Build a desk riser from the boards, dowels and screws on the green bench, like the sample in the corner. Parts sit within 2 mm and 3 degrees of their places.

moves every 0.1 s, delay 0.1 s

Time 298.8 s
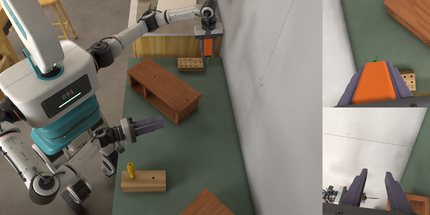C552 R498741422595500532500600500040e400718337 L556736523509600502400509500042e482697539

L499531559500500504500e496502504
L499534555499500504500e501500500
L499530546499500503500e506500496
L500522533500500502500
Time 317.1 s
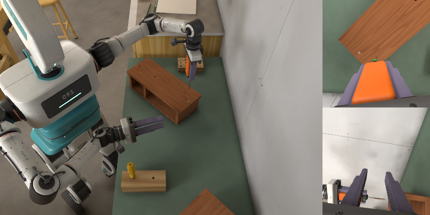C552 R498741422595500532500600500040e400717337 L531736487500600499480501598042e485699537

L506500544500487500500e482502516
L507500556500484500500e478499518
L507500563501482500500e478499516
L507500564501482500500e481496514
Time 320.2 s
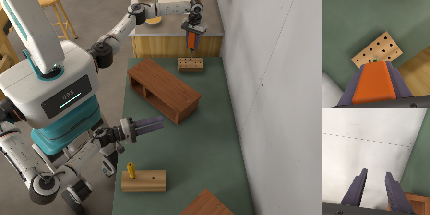C552 R498741422595500532500600500040e400718337 L540760563500600499413500550042e466694550

L499504500
L499505500
L500504499500501501500
hold
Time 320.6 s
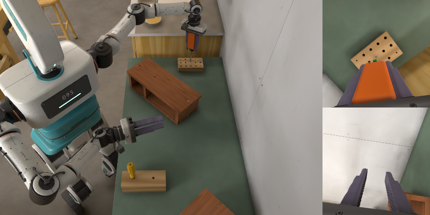C552 R498741422595500532500600500040e400718337 L540761563500600499413501550042e466694550

hold
L499504500
L499503500
L499501500
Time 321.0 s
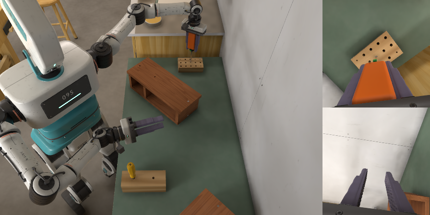C552 R498741421595500532500600500040e400718337 L540761563500600499414501550042e466694550

L500500500
L500498500500500500500
hold
hold
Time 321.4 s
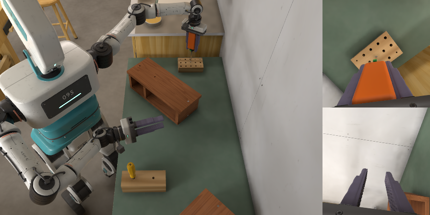C552 R498741422595500532500600500040e400718337 L540761563500600499414500550042e466694550

hold
hold
hold
L499498500
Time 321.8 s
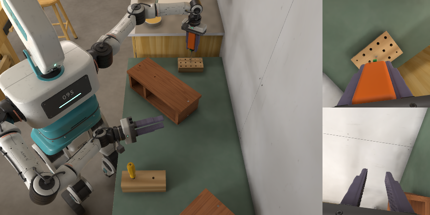C552 R498741422595500532500600500040e400718337 L540760563500600499414500550042e466694550

hold
hold
L500499500
hold
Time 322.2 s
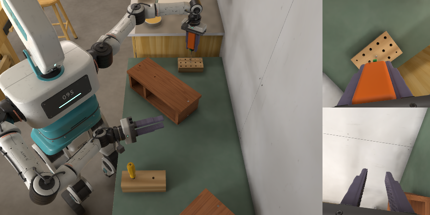C552 R498741422595500532500600500040e400718337 L540760563500600499414500550042e466694550

hold
L500497500
L500496501
L500495501
L500493500
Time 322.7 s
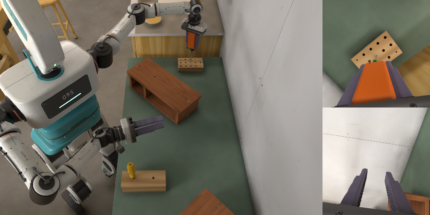C552 R498741422595500532500600500040e400718337 L540760563500600499414500550042e466693550

L500492500
L499491500
L499490500
L500488500
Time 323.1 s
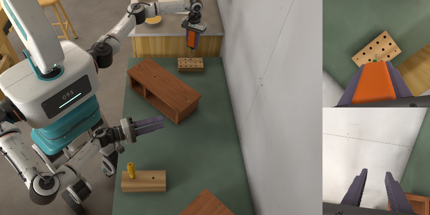C552 R498741422595500532500600500040e400718337 L540757563500600499414500550042e466693550

L500486500
L500485499e503501499
L500483499e503502499
L500483499
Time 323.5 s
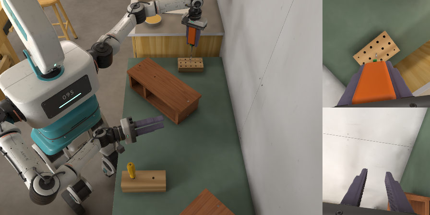C552 R498741422595500532500600500040e400718337 L540751563500600499414500550042e466692549

L499489500
hold
hold
hold
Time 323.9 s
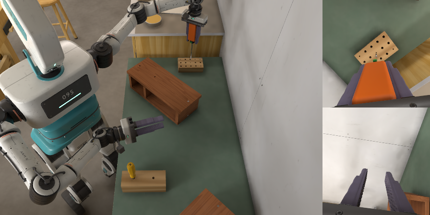C552 R498742422595500532500600500040e400718337 L540747563500600499414500550042e467692549

L499493497
L498487493
L493480481
L489476471e489488504
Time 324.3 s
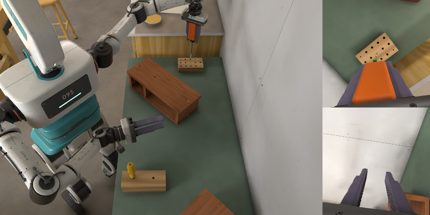C552 R498741422595500532500600500040e400718337 L539743561500600500414500550042e467692549

L488479471e487486504
L490485476e492486502
L495492487
hold
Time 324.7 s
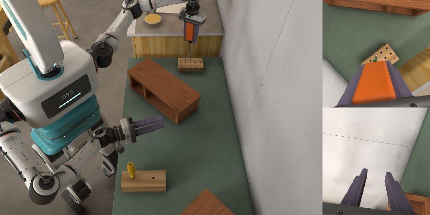C552 R498741422595500532500600500040e400717337 L535736549500600500414500551042e462686551

L500499499
hold
B500500501
B499500511
B496500528
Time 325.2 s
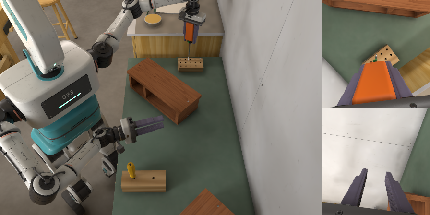C552 R498741422595500532500600500040e400718337 L534735549500600499414500550042e461686551

L499499502 B495500543
R499499502 L498499503499499500500 B494500547
R500500501 B495500540
B497500524
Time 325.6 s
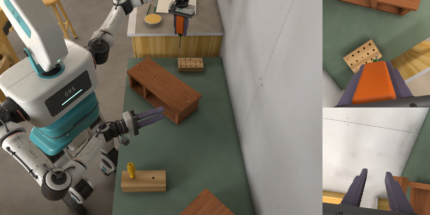C552 R498741437591500542500600500040e411718341 L520736568500600499408501540042e447686561

hold
R500500498 L502499497
R500500498 L501499498
hold
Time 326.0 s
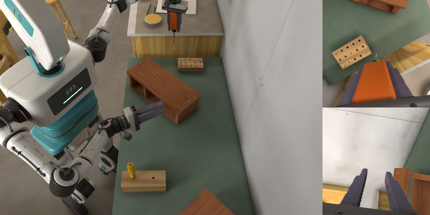C552 R498741442589500546500600500040e415718343 L515736573500600499407500536042e442686564

hold
hold
hold
L492492494e492494501
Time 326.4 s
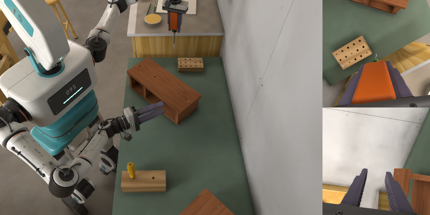C552 R498741442589500546500600500040e414718343 L515736573500600499407500536042e442686564

L482485486e480484501
L469477477e466470499
L459474468e456466496
L452479462e453478496
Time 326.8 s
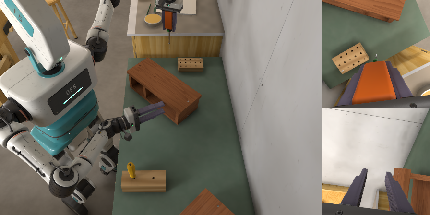C552 R498741442589500546500600500040e414718343 L505729566500600500407500536042e433679564

L449487459e453491496
L448494458e456503497
L447498459e458508496
L450501462e462509494
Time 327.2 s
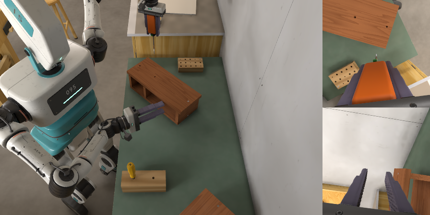C552 R498741442589500546500600500040e414718343 L482724548501600500407501536042e412674562

L457504467499500501500e472517497
L472506478e486522502
L486506489e496517503
L495504495e500509502
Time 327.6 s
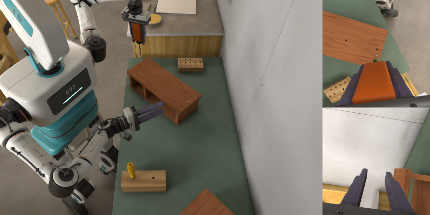C552 R498741442589500546500600500040e414717343 L466727536500600500407500536042e399682561

hold
hold
hold
L499501498
L498503496
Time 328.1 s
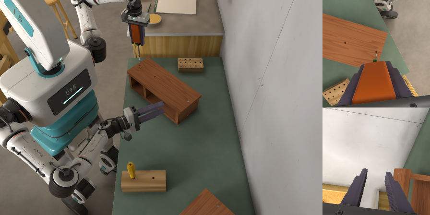C552 R498741442589500546500600500040e415718343 L466727535500600499407500536042e399683561

L499503497
L500503499
L500503500
L500504500
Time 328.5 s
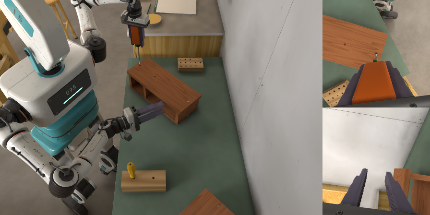C552 R498741442589500546500600500040e414718343 L466729534500600499407500536042e399683561

L500505500
L500505500e501504501
L500504500e502507502
L500504500
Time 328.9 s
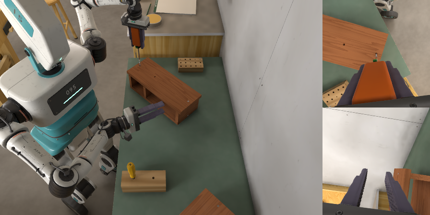C552 R498741442589500546500600500040e414718343 L466731534500600499407500536042e398685562

hold
L499500500
hold
L500499500
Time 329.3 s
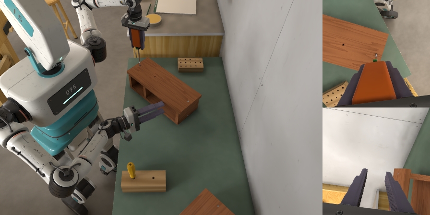C552 R498741442589500546500600500040e414718343 L466733534500600499407500536042e399686562

hold
hold
hold
L500499499
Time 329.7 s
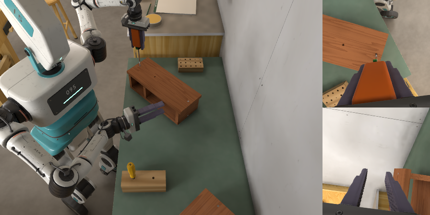C552 R498741442589500546500600500040e414718343 L466733534500600499407500536042e399686562

hold
hold
hold
L500502500
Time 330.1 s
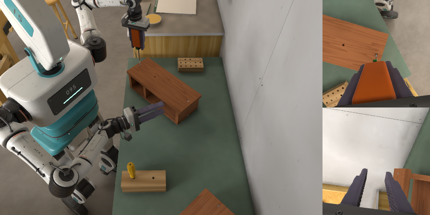C552 R498741442589500546500600500040e414718343 L466733534500600499407500536042e399686562

L500506500
L500507500
L500506500
L500506500e501506501
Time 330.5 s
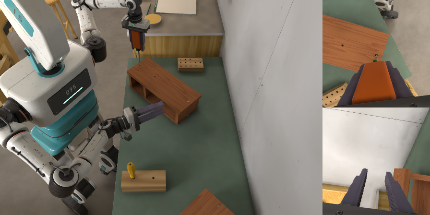C552 R498741442589500546500600500040e414718343 L466736534500600499407500536042e398687562

L500505500
L500504500
L499504500501500501500
L499505500
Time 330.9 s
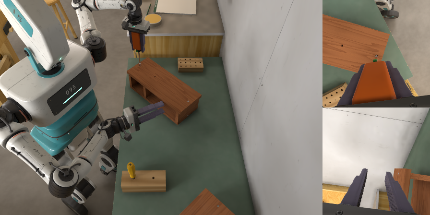C552 R498741442589500546500600500040e414717343 L466737534500600499407500536042e398689562

hold
hold
hold
L500505500
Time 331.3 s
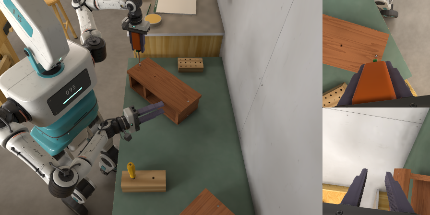C552 R498741442589500546500600500040e414718343 L466737534500600500406500535042e399688562

L500509500
L500513500
L500515500
L500517501
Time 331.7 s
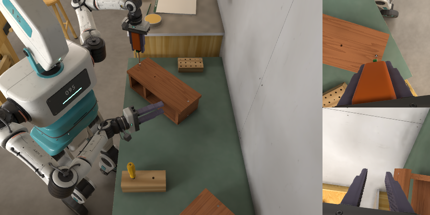C552 R498741441589500546500600500040e414718343 L465738534500600501406500535042e399688562

L500516501
L500515501
hold
hold
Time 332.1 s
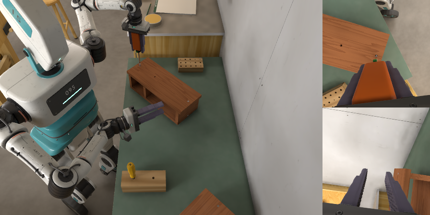C552 R498741441589500546500600500040e414718343 L465738534500600500406500535042e398688562

hold
L500514500
L500514500
L500514500
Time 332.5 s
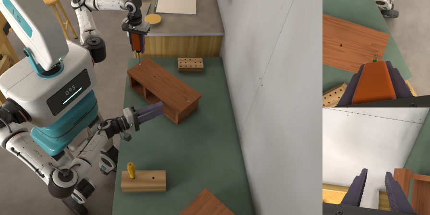C552 R498741441589500546500600500040e414718343 L465738534500600500406500535042e398689562

L500515501
hold
hold
hold
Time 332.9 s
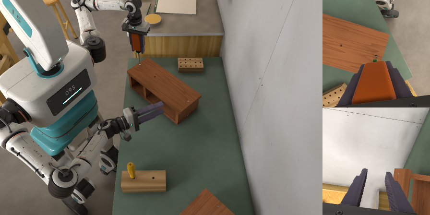C552 R498741441589500546500600500040e414718343 L465739534500600500406500535042e398689562

L500515500
hold
hold
hold
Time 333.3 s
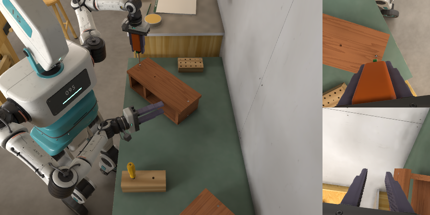C552 R498741441589500546500600500040e414718343 L465739534500600500406500534042e398689562

hold
hold
Le502513502
hold
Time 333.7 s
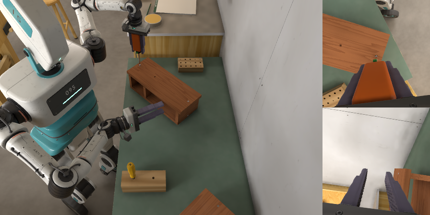C552 R498741441589500546500600500040e414718343 L465739534500600500406500534042e398689562

L500513501
L500514500
L500514500
L500515500
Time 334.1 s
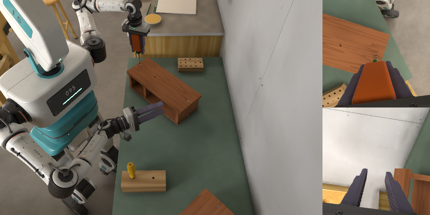C552 R498741441589500546500600500040e415718343 L465740534500600500406500534042e399692563

hold
L500515501
L500515501499502501500
hold
